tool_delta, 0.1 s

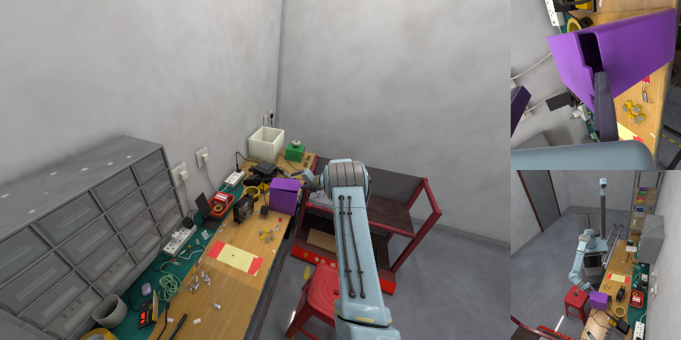R 230 623 742, -57 63 52, 62 75 -22, 72. Base. Camera 1559, 0 58 82, 100 0 0

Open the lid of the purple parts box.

R505464484494500496500
